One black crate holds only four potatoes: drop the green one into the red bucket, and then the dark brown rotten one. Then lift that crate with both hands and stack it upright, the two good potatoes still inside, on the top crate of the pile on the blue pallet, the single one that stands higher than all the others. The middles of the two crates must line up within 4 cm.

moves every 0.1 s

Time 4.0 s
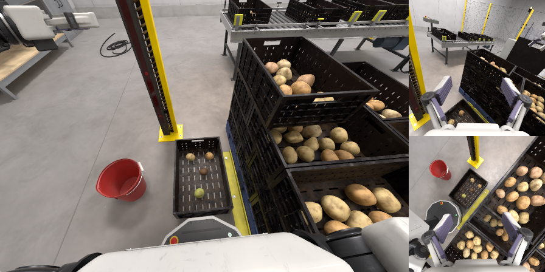C553 R576513358467590528570504571096e587488268 L430528363574513566567477430096e390494253

R500499499500500500495 L500499499
R498502503 L499503498501501503500
R494506508501501500492 L498509497504503507500
R490511515501501501500 L497515496506504512500
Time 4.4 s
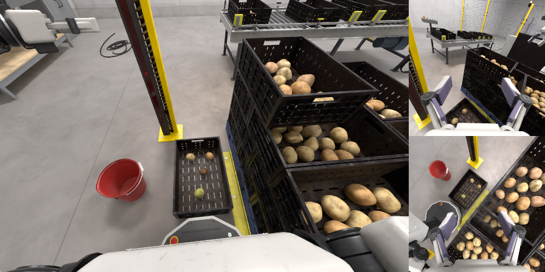C553 R574515360467590529571503571085e586488269 L429531363575515565567483427096e389495253

R487514521501501501495 L496518496507505515500
R485517525502502501500 L494525495509508520500
R482520528503502501495 L491535493512511526500
R481522528503503502500 L487546490517515534500
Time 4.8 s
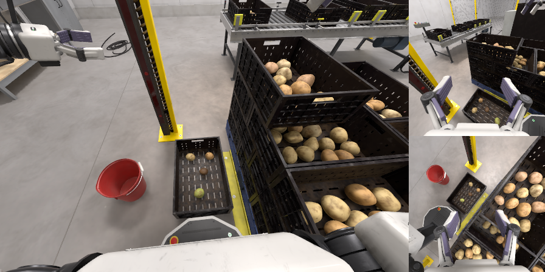C553 R568522371466589531572503569075e583489276 L426543361575529559558514420096e386497255

R481523528503503502495 L482554487521519540500
R482524528503503502500 L479560485523523544500
R482525528503503502495 L477561484524526544500
R482526527502504502500 L476561484525528544500
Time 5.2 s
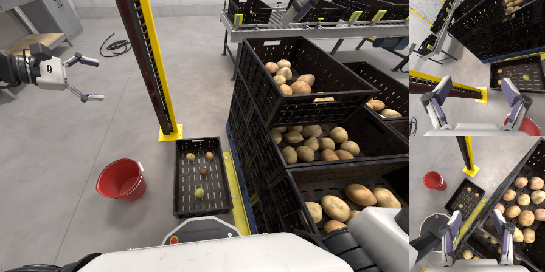C553 R561532383466587535575503566065e578492284 L418567355569553550508563423096e378503256

R483526526502504502495 L477559485526529542500
R483526525503504502500 L482556485527530541500
R483527525504504501500 L488553484528531540500
R484528525503505501500 L498549482530530540500
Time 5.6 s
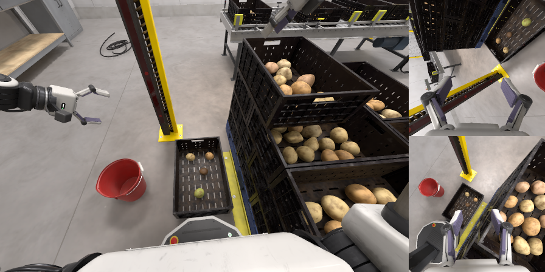C553 R555542392466586539578502563060e573495292 L411587350558566548450575456096e371510257

R484529524503505502500 L509545479532529539500
R487525520503505502500 L515536480527524534500
R492518513 L513525483518516525500
R495512509502502501500 L510516486511511518500
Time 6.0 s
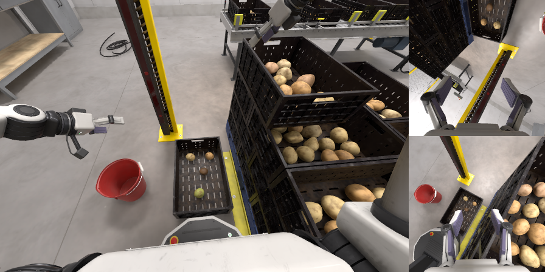C553 R549552401467584543581502558060e569499298 L415603342543570557413548506096e367514256

R495510507502502501500 L508514487509509516500
R495511507 L508514488509509516500
R495512508501503500500 L509515489509511517500
R492519513502504500500 L512519489513520524500
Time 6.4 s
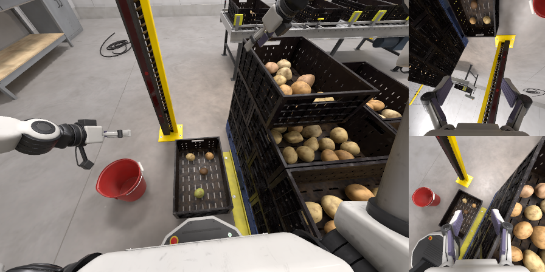C553 R547557405468583546583501555060e567501301 L419609339535571561406525525096e369513260

R488527518503505501500 L515524490518531532500
R486533520503506501500 L519526494520539534500
R486534521503506502500 L524525498520543532500
R487534519504506501500 L528524500520545529500
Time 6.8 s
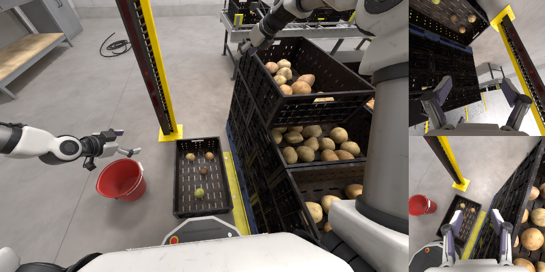C553 R542569412471582550587501550060e562507308 L426618337535570562428478566096e378512275

R488534518504507501500 L531524500520547526500
R489535517504507501500 L533525500520549524500
R488535517504507501500 L534526500520550521500
R489536516504507501500 L536528499520550519500
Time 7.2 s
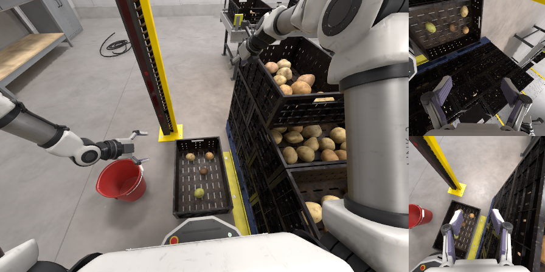C553 R537583420475579556591500541060e556514314 L439629337551568552494442581096e392517293

R489537515504508501500 L536528499521551517500
R490537514504508501500 L535528500523551514500
R491537513505507501500 L534527501524551512500
R491538512505507501500 L533527502526551509500
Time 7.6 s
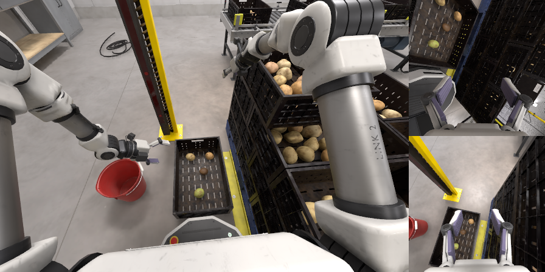C553 R532600426481575563595499531060e550523320 L455642337568567528559426533096e410526308

R492539510504507501500 L532525503528550507500
R492540509504507501500 L531525504530549505500
R493540508505507501500 L530523505531548502500
R494540507505506501500 L529521506532548499500
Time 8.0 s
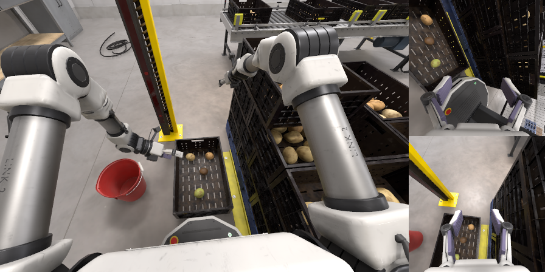C553 R530614430485572568597499522060e546534326 L466651337576565507563430468096e425538318

R494540505504506501500 L528520506533547497500
R495541503504505501500 L526520506534546494500
R496541502504505501500 L525519506534545492500
R497541500504505501500 L522516506533541490500
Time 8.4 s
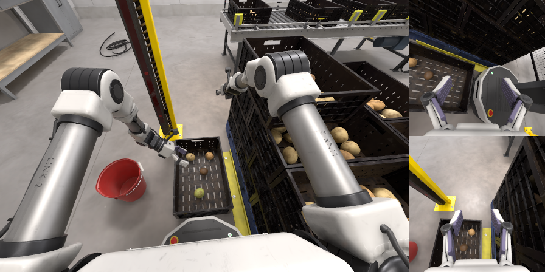C553 R527631432490568572599499515060e542546330 L477659339578561484517455412096e437551323

R498541499503504501500 L520513504530536490500
R499540497503503501500 L515510503524529491500
R500539496502503501500 L512508502519523492500
R500534495502502501500 L507505501513515494500
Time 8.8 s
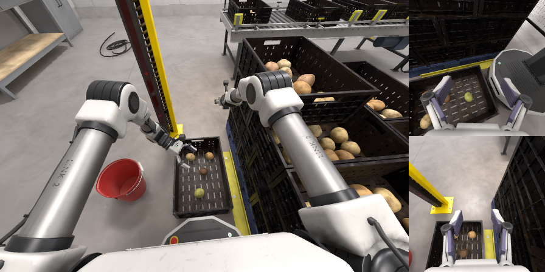C553 R527649432493566575600500510060e540559333 L484664340576558470469491405096e443559324

R500528495502502500500 L504502500508509496500
R501520495 L503501500506506497500
R501514496 L503501500505505498500
R501507497 L502501500503503499500
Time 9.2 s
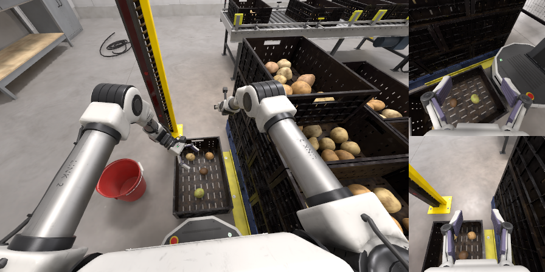C553 R527658431494565576600500508060e540566334 L485665341575558468461500408096e444562324

hold
hold
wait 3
R501498498 L499498499
R501498497
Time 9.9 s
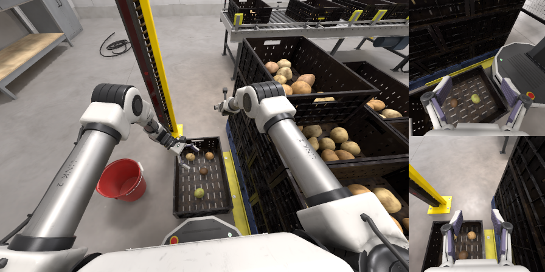C553 R527658431494564576600500509060e540567334 L485665341575558468461500408096e444562324

hold
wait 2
L500500499
R501502499e501508500 L500502499e499507501
R501506499e501512500 L500506499e499511501
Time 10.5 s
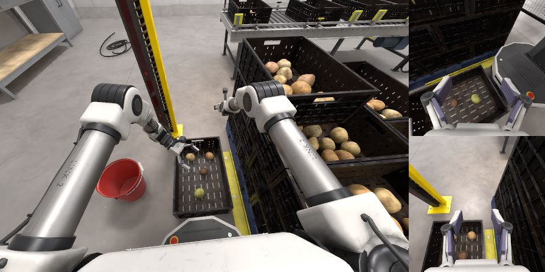C553 R527657431494564576600500508060e540567334 L485665341575558468461500408096e444562325

R501511498e501516500 L500511499e499515500
R500514498e500519500 L500514499e499519501
R500517498e500523500 L500518499e499522501
R500520499e501526501 L500521499e499525501
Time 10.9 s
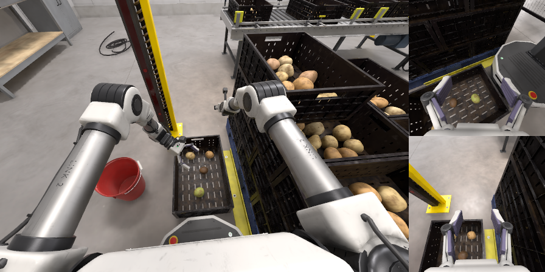C553 R527657431494564576600500508060e540566334 L485665341575558468460500408096e444561324

R501525498e501530501 L500525499e499529501
R501527499e501531501 L500526499e499530501
R501525499e501530501 L500525499e499530501
R500521499e501527500 L500522500e499527501
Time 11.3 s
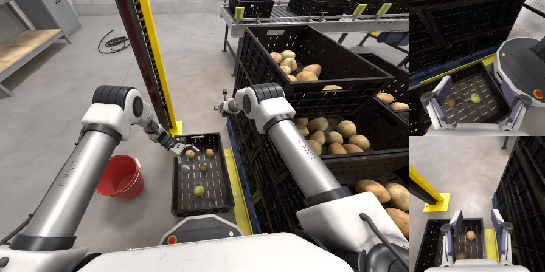C553 R527659431494565576600500508060e540569334 L485666340575558468460500408096e444564325

R500519499e500525500 L500521500e499525500
R500521498e500527500 L500522499e499527500
R501523498e501528500 L500523499e499527500
R501524499e501529500 L500524499e499529501
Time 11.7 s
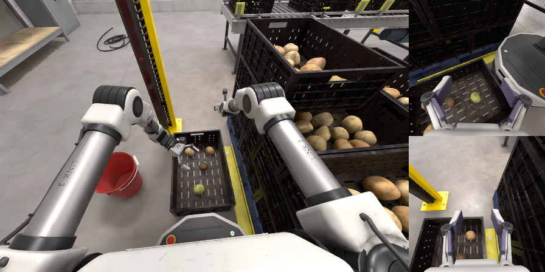C553 R527659431494565576600500508060e540568334 L485666340575558468461500408096e444563325

R501522499e501528500 L500523499e499527500
R500523499e500528500 L500523499e499527500
R500522499e500528500 L500523500e499527500
R500524498e500528500 L500524500e499528501
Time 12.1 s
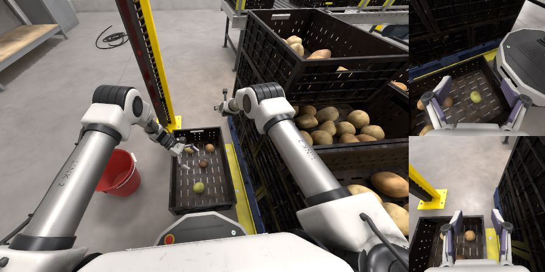C553 R527659431494565576600500508060e540569334 L485666341575558468461500408096e444564325

R501520498e501525500 L500521499e499525501
R501519499e501524500 L500519499e499523500
R501520499e501526500 L500521499e499525500
R500524499e500529500 L500524500e499528501
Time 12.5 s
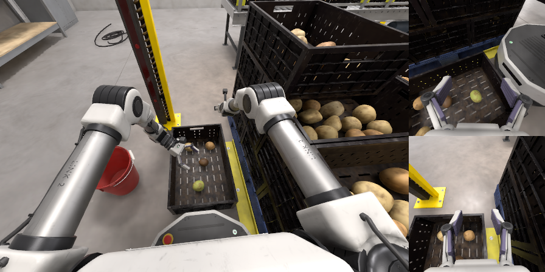C553 R527659431494564576600500508060e540568334 L485666341575558468461500408096e444563325

R500521499e500526500 L500522500e499526500
R500521499e500525500 L500521499e499525500
R501520498e501525500 L500520499e500525500
R501522498e501527500 L500522499e499526500
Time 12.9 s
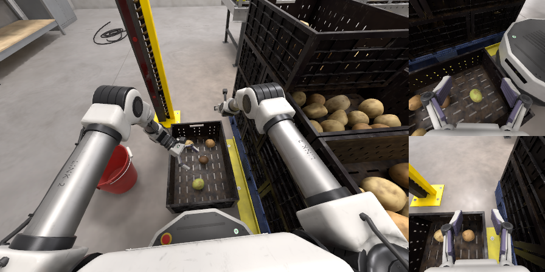C553 R527659431494565576600500509060e540568334 L485666341575558468461500408096e444563325

R501523499e501528500 L500524500e499528501
R500521499e500526500 L500521499e499526501
R500521499e500526500 L500521500e499525500
R500521499e500526500 L500522499e499526500
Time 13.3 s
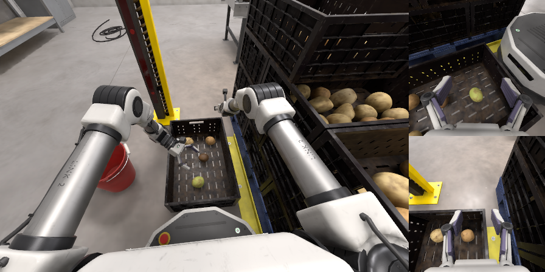C553 R527659431494564576600500508060e540568334 L485666341575558468461500408096e444563325

R501523499e501527500 L500523499e500527500
R501523499e501528500 L500524499e499527500
R500524499e500528500 L500524500e499528501
R500520499e500525500 L500521500e499525501
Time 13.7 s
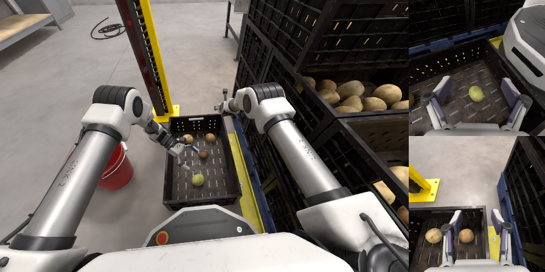C553 R527659431494564576600500508060e540569334 L485666341575558468461500408096e444564325

R500519499e500523500 L500519500e499523500
R501518499e500523500 L500519499e500523500
R501521499e500525500 L500521499e500524500
R500519499e500524500 L500519500e500524500
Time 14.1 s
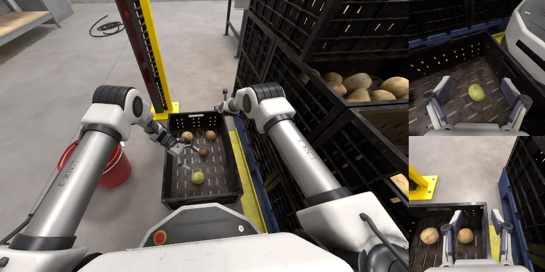C553 R527659431494565576600500508060e540569334 L485666341575558468461500408096e444564325

R500516499e500521500 L500516500e500521500
R500512499e500517500 L500512500e500517500
R501509499 L500509499
R501505499 L501505499
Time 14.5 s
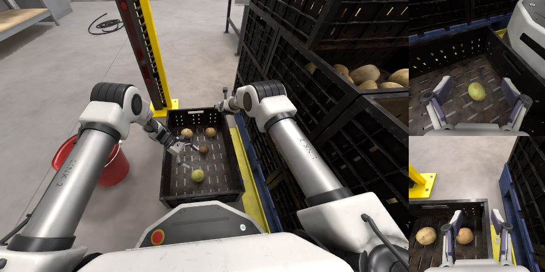C553 R527657431494564576600500508060e540566334 L485664341575558468461500408096e444561325

hold
L500501500
R500500499
hold
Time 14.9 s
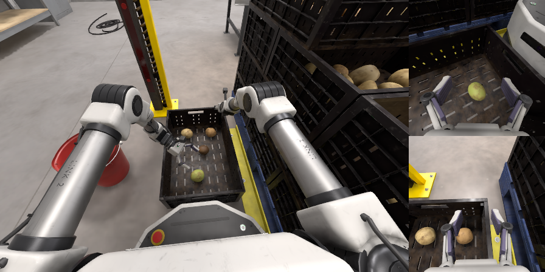C553 R527658431494564576600500508060e540567334 L485665341575558468460500408096e444562325

hold
L503514499503497507500
L505529498506493515500
L503545497507491521500
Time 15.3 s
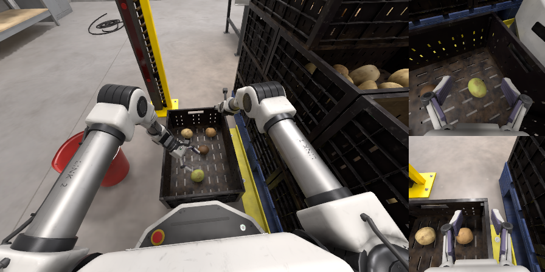C553 R527658431494565576600500508060e540567334 L486670341571565473464500407096e447562325

L498551497508491523500
L496548497506493518500
L497537497504496511500
L498521499502498505500
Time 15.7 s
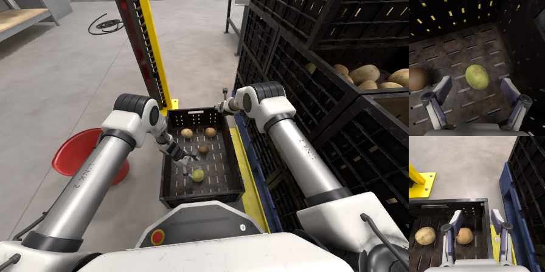C553 R527658431494565576600500508060e540567334 L485690340555582485473500404096e453569324

hold
hold
hold
hold
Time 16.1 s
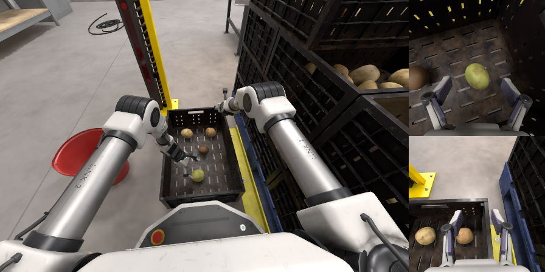C553 R527658431494564576600500508060e540567334 L485691340554583485474500403096e454570324

L504512498500500501500
L507525497501500502500
L509534496501500503500
L508534498501500503500
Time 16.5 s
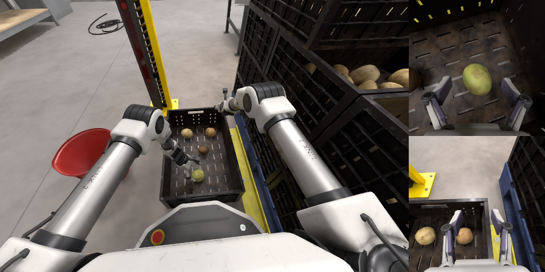C553 R527658431494564576600500508060e540567334 L488701339552584486474500404096e455578324

L508531498501500502500
L507527498501500502500
L505520498
L503512499
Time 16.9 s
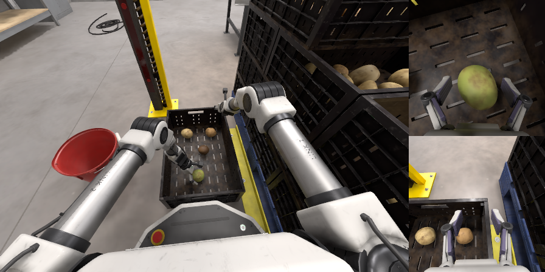C553 R527658431494565576600500508060e540567334 L490711338550585486473499404096e456589323

L501505499
hold
hold
L500499500501500500460
